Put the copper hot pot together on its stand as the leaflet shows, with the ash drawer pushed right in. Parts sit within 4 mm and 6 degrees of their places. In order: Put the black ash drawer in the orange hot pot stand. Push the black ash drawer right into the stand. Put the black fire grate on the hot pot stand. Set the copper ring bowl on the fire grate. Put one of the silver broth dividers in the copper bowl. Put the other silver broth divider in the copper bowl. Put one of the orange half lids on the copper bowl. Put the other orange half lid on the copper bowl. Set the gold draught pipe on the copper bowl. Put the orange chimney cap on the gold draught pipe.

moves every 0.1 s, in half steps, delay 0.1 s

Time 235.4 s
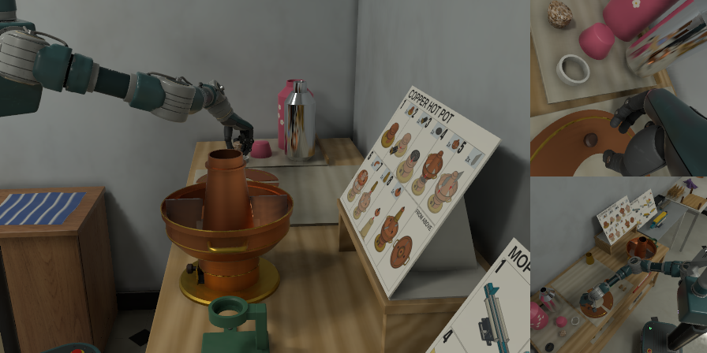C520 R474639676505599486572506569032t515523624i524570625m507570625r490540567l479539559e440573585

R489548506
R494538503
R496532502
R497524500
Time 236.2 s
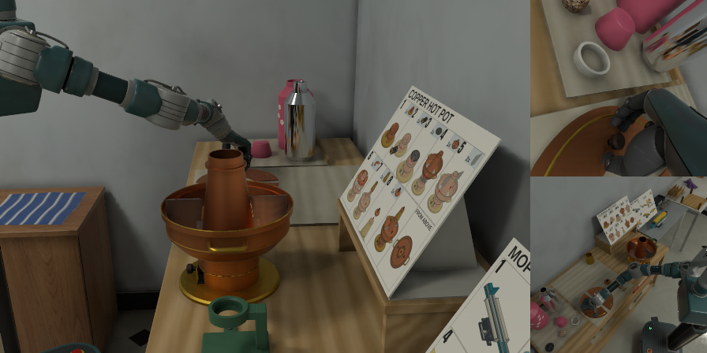C520 R473652678506599487572505569035t515522624i524571625m507571625r490540567l479539559e436579589

Rt500504500i500497500m500497500
Rt500505500i500496500m500496500
Rm500496500
Rt500504500i500496500m500496500
Rt500504500i500496500m500496500
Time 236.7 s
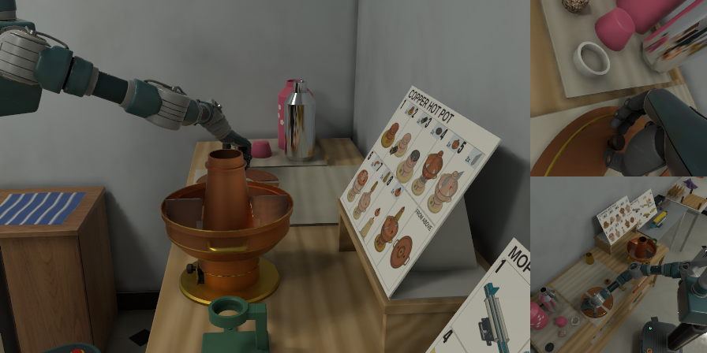C520 R473652678507599487572504569027t515526624i523568625m507567625r490540567l479539559e436579589

Rt500504500i500496500m500496500
Rt500499500i500496500m500496500
Ri500496500m500496500
Ri500496500m500496500
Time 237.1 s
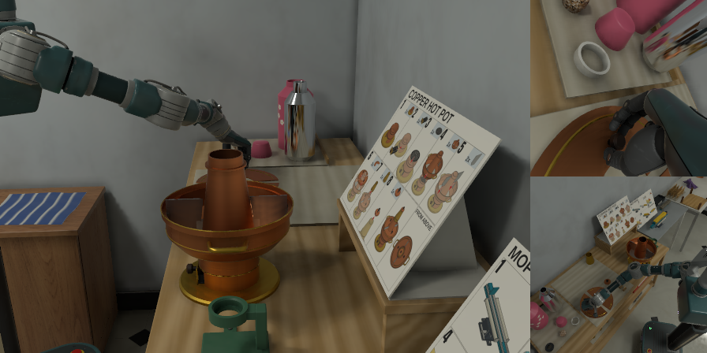C520 R473652678507599487572504569021t515527625i524563625m507562625r490540567l479539559e436579589

Ri500495500m500496500
Ri500495500m500498500
Rt500502500i500497500m500499500
Rt501508498i500499499m499497498r500501499
Rt501515496i499497498m499494497r500500497l501500498
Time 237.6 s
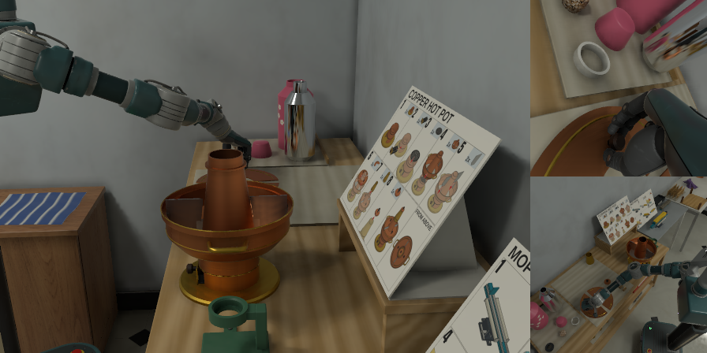C520 R473652678506599487572505569018t515526624i524558625m507560626r490540567l479539559e436579589

Rt501517495i499495497m499492496
Rt501512497i499496499m500493497r500500497l501501497
R497498500t500510497m500492497r500500497
Rt500508498i500498500m500493497r500500497l500500497
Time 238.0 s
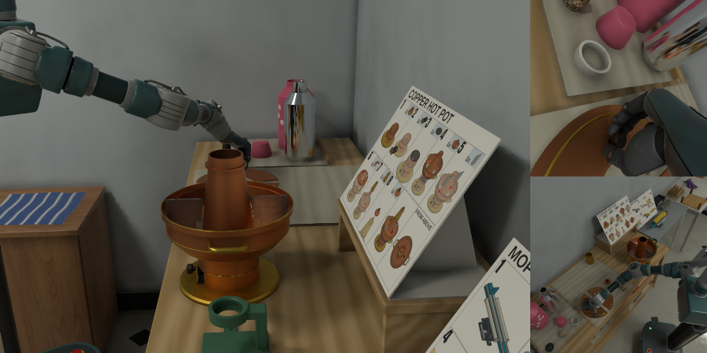C520 R473652678506599486572505569012t516531623i523556624m506559625r490540563l479539557e436579589

Rr500500497l500500498
Rr500500497l500500498
Rt499509498r500500497l500501498
hold
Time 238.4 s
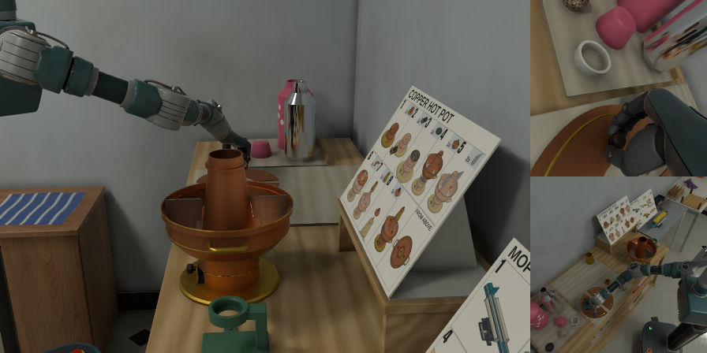C520 R473652678506599486572505569012t516530624i523556624m506559625r491540560l479539554e436579589

hold
Rr499501499l500501499
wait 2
R497476497r500501499l500501499
R497454492
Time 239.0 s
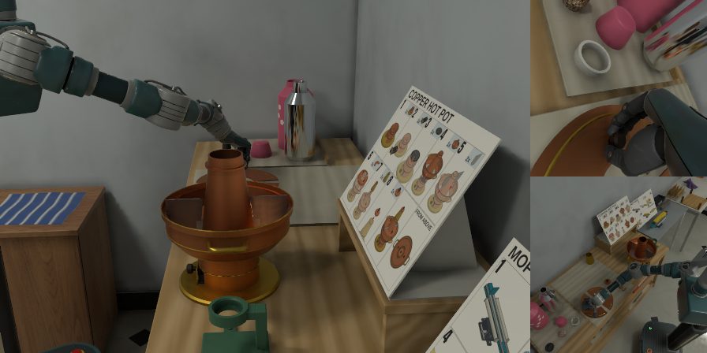C520 R473652678506599486572505569012t516531624i523556624m506559625r490541557l478541552e436579589

R498440466t499510497r500501499
R498440436t499512496m499492496r500502499e535472429
R501442412t500513496i499497499m499491496e537470406
R500446402t500514496i499496499e529472400
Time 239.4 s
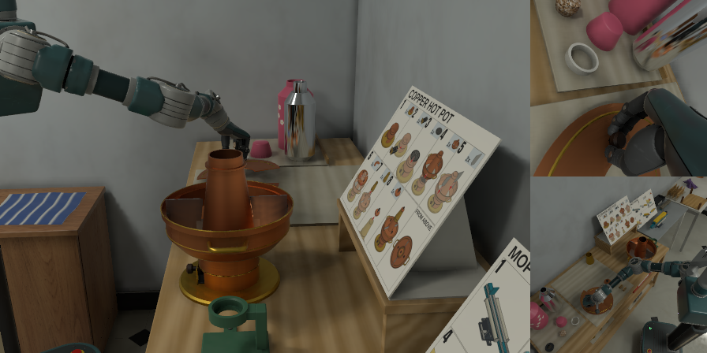C520 R472642671507599486572505569012t515531624i523556624m506559625r490542556l478542551e441575579

R499452397t501514496i499495499m500490496e520474394
R499452397m500490496e513472396
R499454394499500501500e506470398
R499452397497500503500e499468397
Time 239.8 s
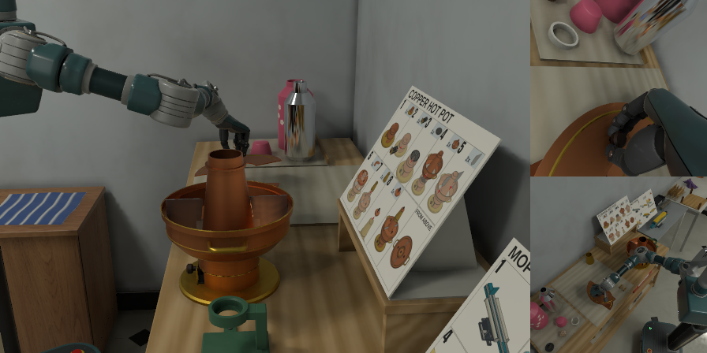C520 R473632650507599487572504569010t515532624i523555624m506558625r490543556l478542551e446570557

R502450397t500515496e492464398
R501448398499500504500e485464400
R502448397e478462399
R502450397e471464401
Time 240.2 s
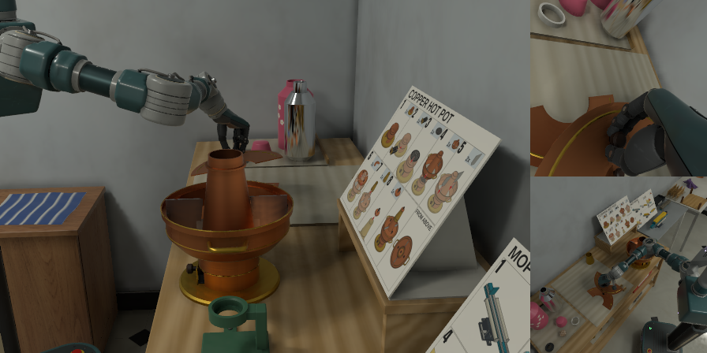C520 R473622629505599486572506569010t515531624i523555624m506558625r490543556l478542551e444563536

R502450397499500501500e466460407
R499452397497500503500
R501456395
R501460392497498503500
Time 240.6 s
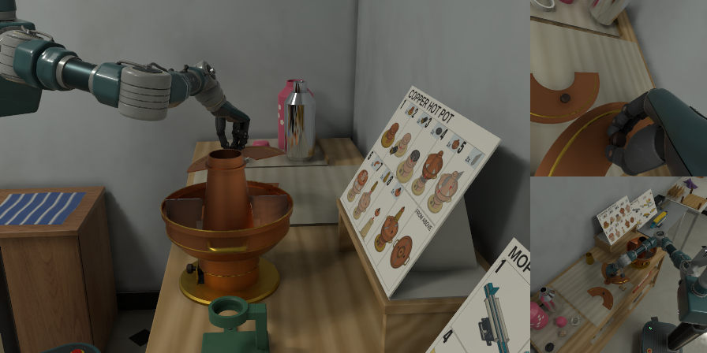C520 R474613607504599486572507569010t515531624i523555624m506558625r490543556l478542551e437555516

R501462392
R499464394500500503500
R499468391
R499470391499500501500
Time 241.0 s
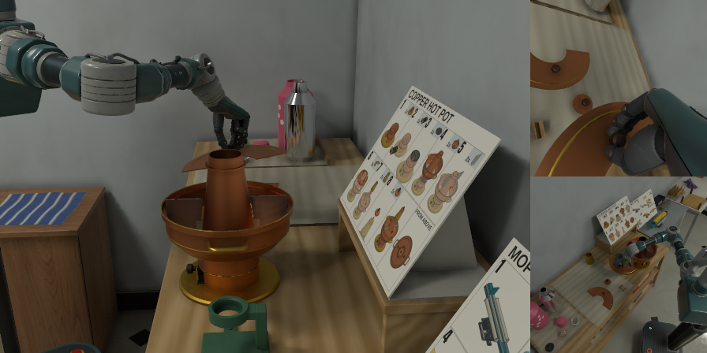C520 R475605585502599485572509569010t515531624i523555624m506558625r490543556l478542551e424548499

R498474390
R499476391499500501500
R499478388
R499482391e425480461
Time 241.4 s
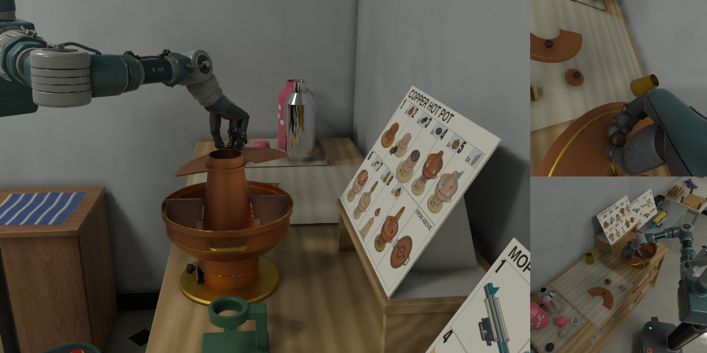C520 R475600562501599485572510569010t515531624i523555624m506558625r490543556l478542551e408541486

R498488395e435490471
R497494408e447494478
R497506435e467492489
R497516465
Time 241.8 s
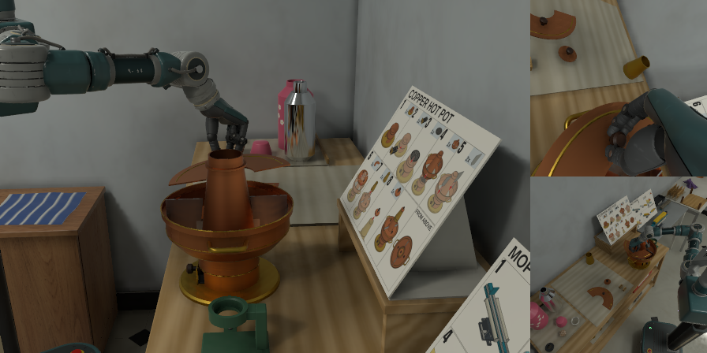C520 R475598540501599485572510569010t515531624i523555624m506558625r490543556l478542551e394538479

R498512487t500516494i500497499m499490495
R499502499
hold
hold
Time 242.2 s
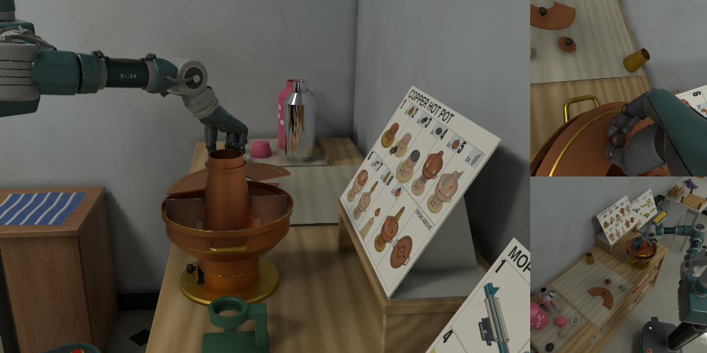C520 R475600535501599485572510569010t514532624i523555624m506558625r490543556l478542551e392537479

hold
hold
R500498503
hold
hold
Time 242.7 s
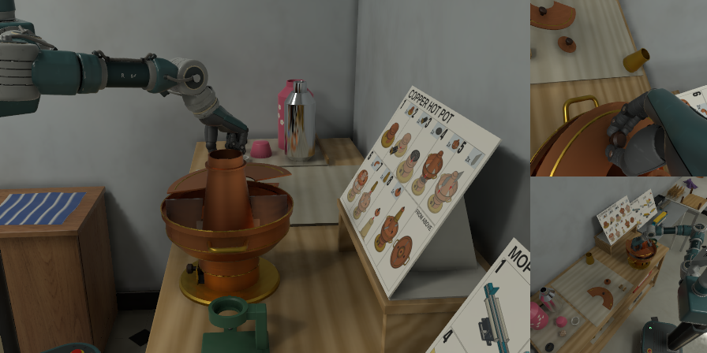C520 R476600535501599485572510569010t514532624i524555624m506558625r490543556l478542551e392537479

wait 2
R497502500500504503500
R499506501499508507500
R500510500499510507500
R501510501499508507500
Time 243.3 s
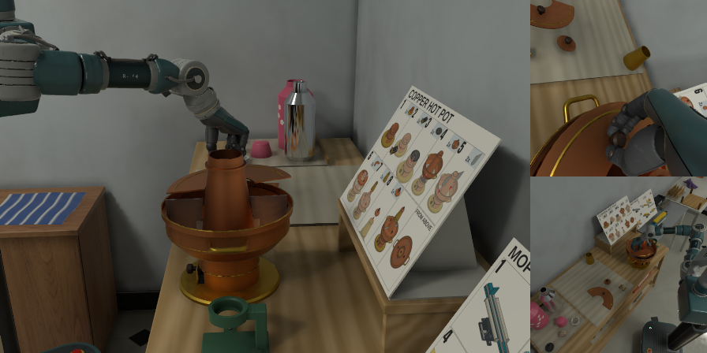C520 R475601535498599485573512567009t514532624i524555624m506558625r490543556l478542551e393537479

R499510499499508507500
R499508501499510507500
R499508501499508504500
R499508501500504503500
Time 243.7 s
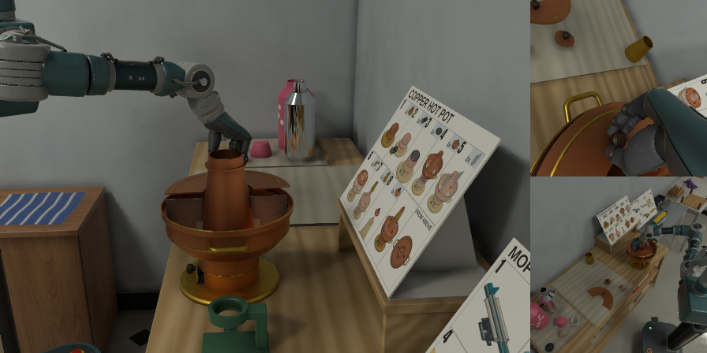C520 R476604535492598485577516562009t514532624i524555624m506558625r490543556l478542551e395538480

R497510497
R497508497t501515495i499498499
R497508497
R497508497
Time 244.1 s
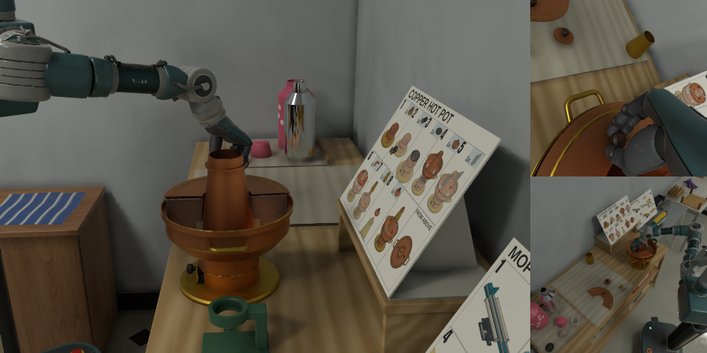C520 R476606534490598485578517561010t514532624i523555624m506558625r490543556l478542551e396538480

R497508494
R497508497
R497508500
R496508502
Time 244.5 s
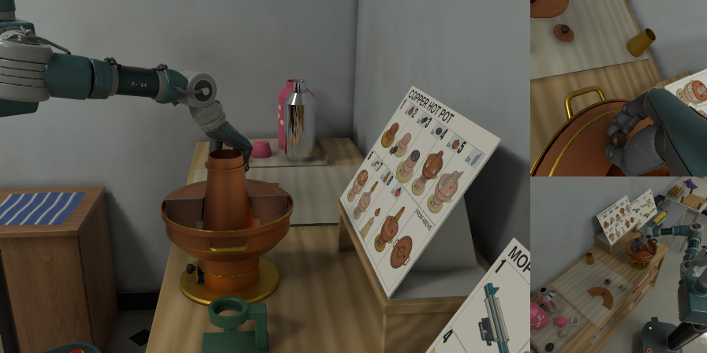C520 R476608533490598485578517561010t515532624i523555624m506558625r490543556l478542551e396538480

R496508502
R494510503
R494510503
R494508503
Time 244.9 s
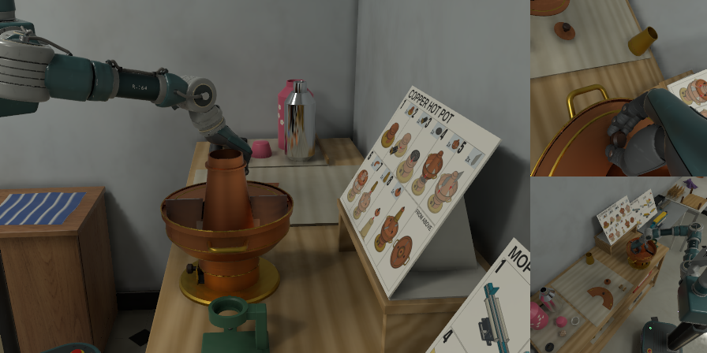C520 R476611534490598485578517561010t515532624i523555624m506558625r490543556l478542551e397538480

R494504503
R497498500
hold
hold
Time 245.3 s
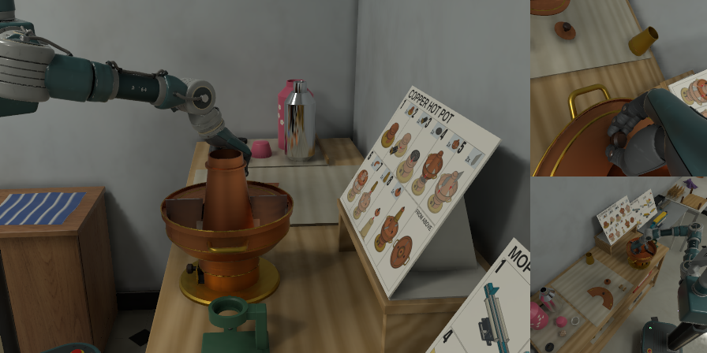C520 R475612534490598485578517561009t514532624i523555624m506558625r490543556l478542551e397538481

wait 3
Rt501514496i500498500
Rt501506498i500499500m500496498
Rt500499500i500501500m500501500
hold
Rt500499500i500502500m500502500
Rt500498500i500503500m500502500
Rt500496500i500505500m500504500
Rt500493500i501514501m500512500r500498504l501498502
Rt500495500i501516501m500514500r500499503l500499503
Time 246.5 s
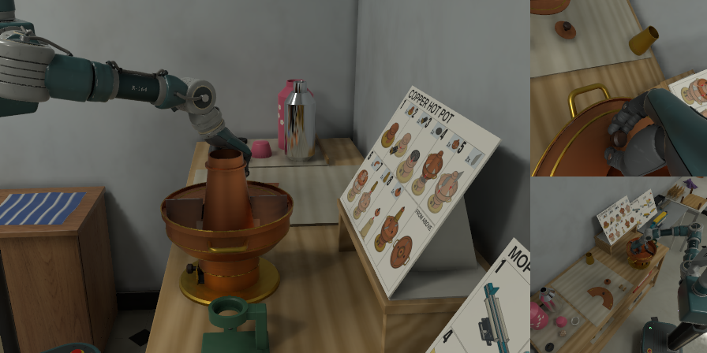C520 R475612533490598485578517561018t514527624i523559623m506561625r490543556l478542551e397538481

R497500503i500516501m500512500r500498507l500498506
Ri500513502m500507501r500500504l500499504
R499488501r500500504
R499468501i500508502m501500501r500500502l501500502
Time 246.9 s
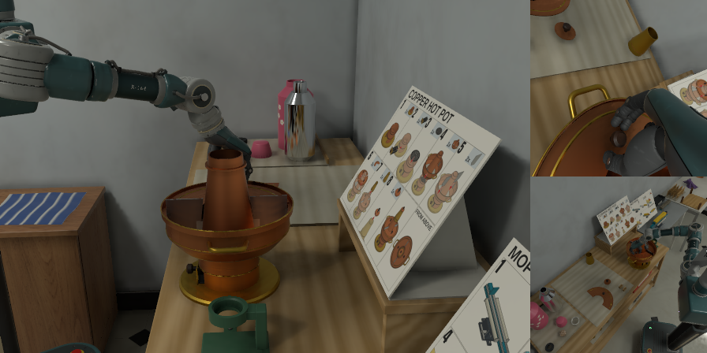C520 R475611534491598485578517561035t514523624i523572624m506575625r490541563l478539557e397538480

R498458517i500501501m500496500r500500502
R498462538i500494500m500495500r500500502l500500502
R498480568i500493500r500499501
R500498592m500498500r500499501
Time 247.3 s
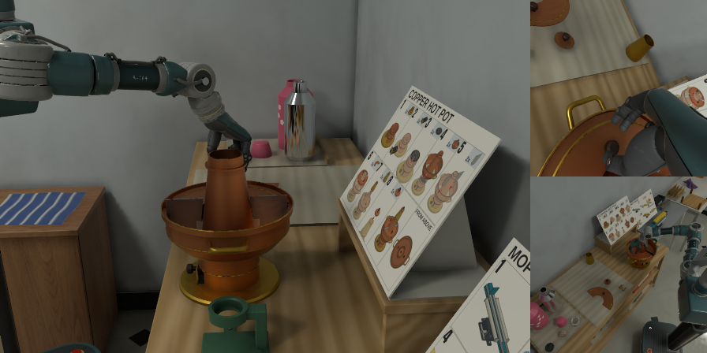C520 R475604538491598485578517561035t514523624i524574626m506572625r490541565l478539559e397538481

R501512606501504499500
R500520610504512498500
R500524610507516495500
R498530609505518494500
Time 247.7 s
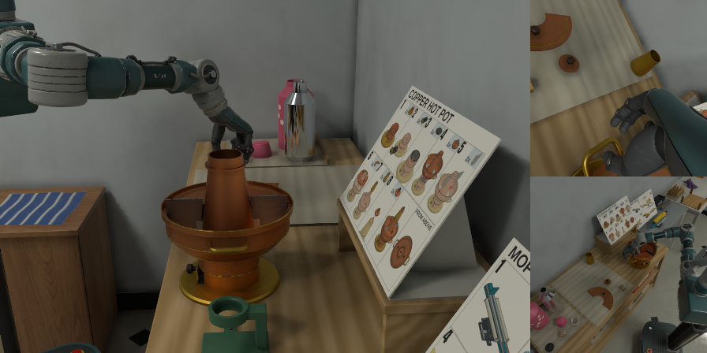C520 R476607560490599487581515557033t514523624i523571626m506570625r490540566l478539559e409542487

R498534606507520493500
R498536606507520493500
R499538605507520493500
R499540605507520493500e561538572
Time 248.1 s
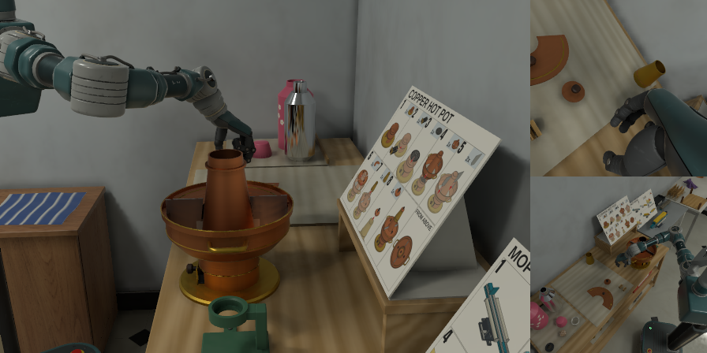C520 R476614582493599493588509546032t514523624i523571626m506570625r490540566l478539559e423549497

R498544603507520493500e558540579
R498546601507520493500e552542585
R498550601504518493500
R499548599504516493500
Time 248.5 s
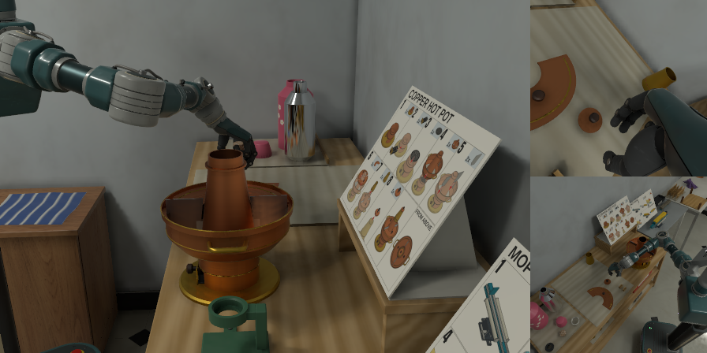C520 R477624604497600498594504533032t514523624i523571626m506570625r490540566l478539559e435557514

R498546598504512496500
R499542594
R498534577
R498524555
